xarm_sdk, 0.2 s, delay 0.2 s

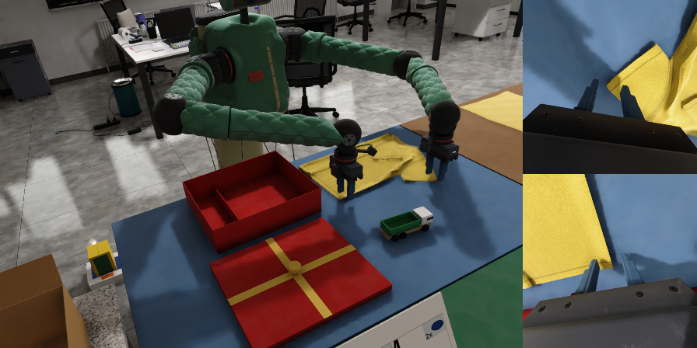R 815 -215 28, 1 0 -100, 97 -22 1, 41. L 954 60 30, 1 0 -100, -98 22 -1, 40. Camera 1487 -993 761, -70 48 -53, 62 78 -10
right.set_servo_cartesian([815.1, -215.4, 28.1, 179.4, -0.1, 77.0])
right.set_gripper_position(313)
left.set_servo_cartesian([954.2, 59.6, 29.5, -179.6, 0.1, -102.6])
left.set_gripper_position(307)

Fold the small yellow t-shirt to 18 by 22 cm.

right.set_servo_cartesian([811.5, -215.4, 14.1, 180.3, -0.1, 77.0])
left.set_servo_cartesian([952.6, 58.8, 13.7, -180.2, 0.1, -102.6])
